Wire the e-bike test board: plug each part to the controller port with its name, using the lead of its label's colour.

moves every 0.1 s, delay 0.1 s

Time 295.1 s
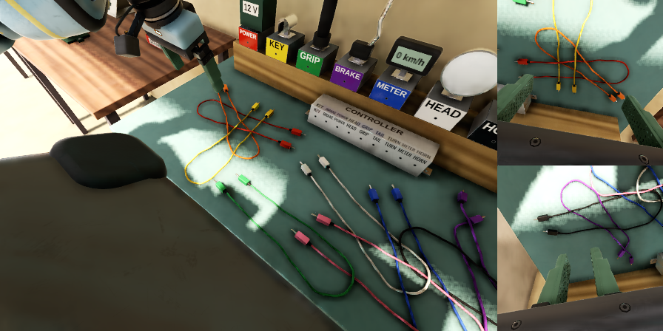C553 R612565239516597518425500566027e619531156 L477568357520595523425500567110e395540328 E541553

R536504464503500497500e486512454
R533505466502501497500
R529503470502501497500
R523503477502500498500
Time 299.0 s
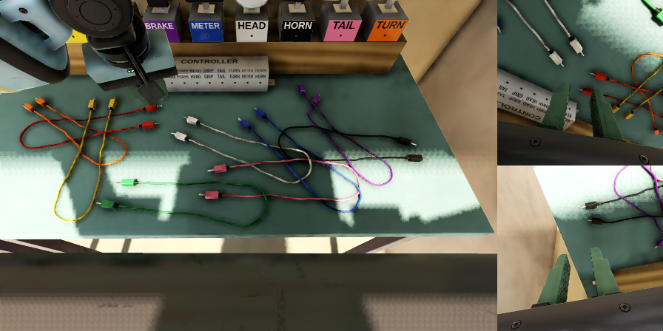C560 R605565308501595531400500502027e646534230 L463582333490596527406500465026e398544291 E500560

L547513517500492500500
L547513517500492500500
L548514516501492500500
L547513517501492499500
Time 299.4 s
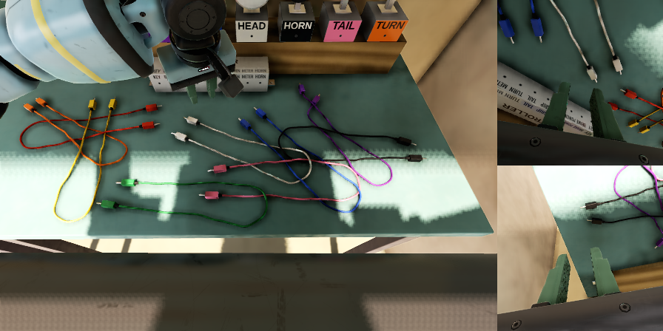C560 R605565308501595530400500502027e646534230 L483588340486596526412499453026e420546299 E500560

L548513517501492499500
L547515517501492500500e554501504
L545517516501492500500e555501501
L539520514501493500500e549505497
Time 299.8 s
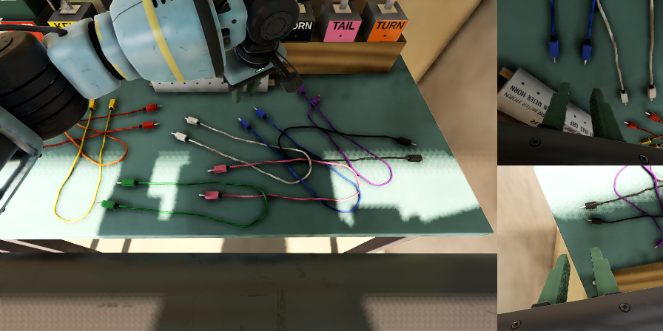C560 R605565308501595530400500502027e646534230 L504594347482595525418500443026e444548301 E500560

L529525511501494500500e540509495
L516525507501496499500
L505522503501498499500
L500512501
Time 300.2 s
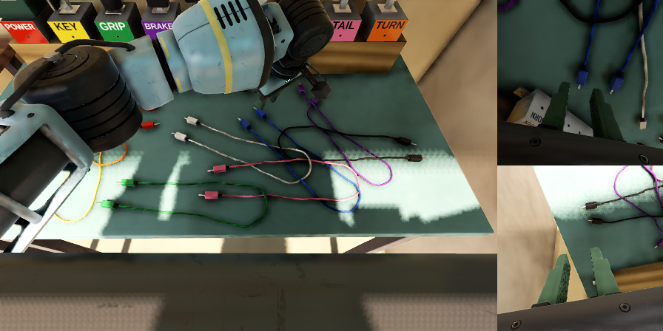C560 R605565308501595530400500502027e646534230 L512604350481595524422500437026e455552299 E500560

L500504500500500500500
hold
hold
L498505501500499500500
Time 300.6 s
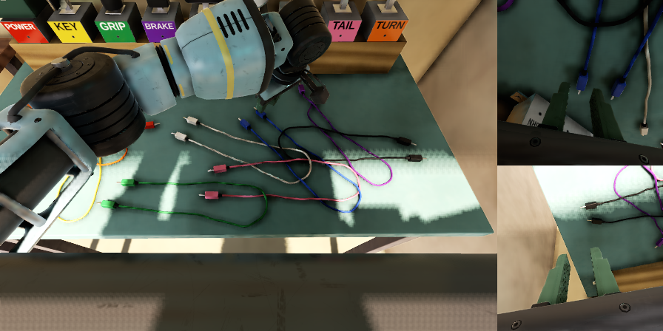C560 R605565308501595531400500502027e646534230 L512605350481595524422500437026e455552299 E500560

L497511502500498500500
L497516502500497500500
L499517501500497500500
L500515500
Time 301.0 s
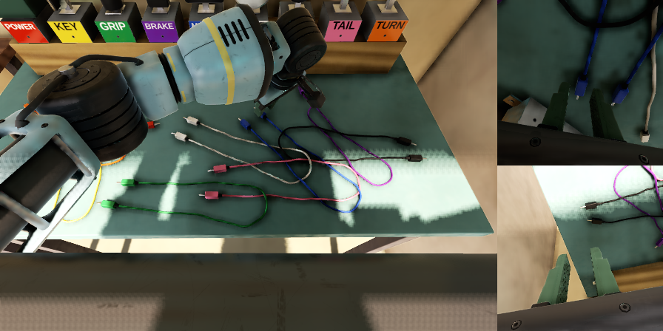C560 R605565308501595531400500502027e646534230 L511611350480595523425500434026e456555298 E500560

L500511500
L500508500
L500506500
hold
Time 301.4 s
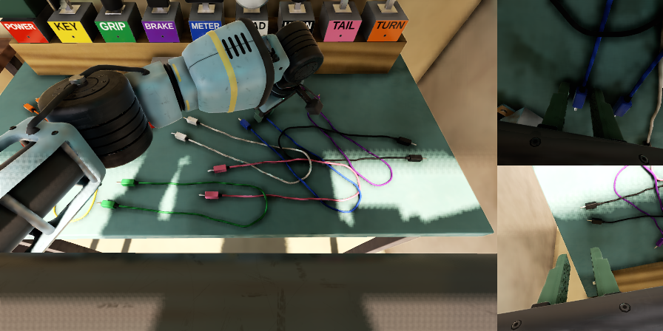C560 R605565308501595531400500502027e647534230 L511614351479595524425500434026e456557298 E500560

hold
hold
L500504500500500500473
hold
hold
